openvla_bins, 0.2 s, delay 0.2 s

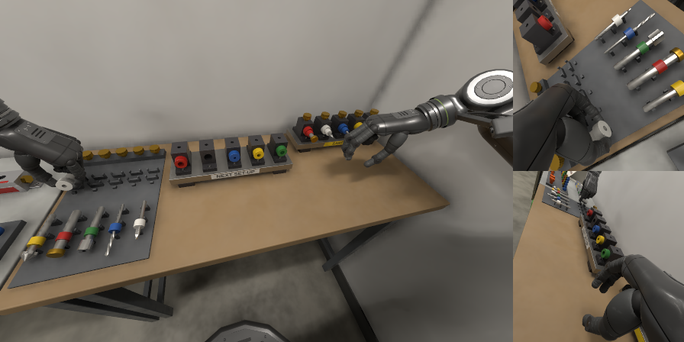R 254 -32 423, -33 70 63, -92 -37 -7, 40, tips 15 19 125, 23 74 125, 6 75 125, -10 40 66, -21 39 60. L -427 26 381, -36 70 62, -90 -8 -43, 10, tips 15 -29 124, 16 -65 125, 6 -44 65, -9 -41 57, -21 -40 53. Base. Head -15 31. Camera 362, 7 -69 -72

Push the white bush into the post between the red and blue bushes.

128 128 128 128 128 128 107 128 128 128 128 128 128 128 128 128 128 128 128 128 128 128 163 131 121 128 128 128 0 128 128 128 128 128 128 128 128 128 128 128 128 128 128 128 128 128 128 128 128
